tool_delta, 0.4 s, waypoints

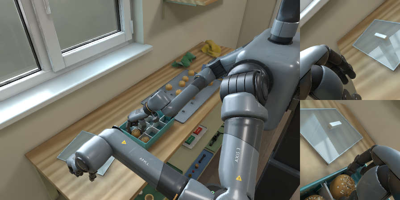R -79 746 768, -5 100 1, -99 -5 14, 22, tips 17 19 123, 26 72 125, 6 44 67, -13 41 60. L -222 633 446, 0 100 0, 77 0 -64, 29, tips 17 -24 123, 26 -70 125, 6 -70 124, -13 -40 67. Base. Camera 801, -1 59 81, 100 1 0

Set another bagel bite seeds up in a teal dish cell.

R500500500500500500499i500500500m500500501r500500500 L500500500500500500501t500500500i500500499m500500500r500500500 B500500500
